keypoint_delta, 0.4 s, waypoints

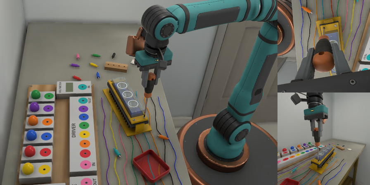R 113 744 917, 0 100 0, -90 0 -44, 30. Camera 971, 7 65 75, 99 -10 0

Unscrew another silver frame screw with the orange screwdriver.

R499501499463501520538501483
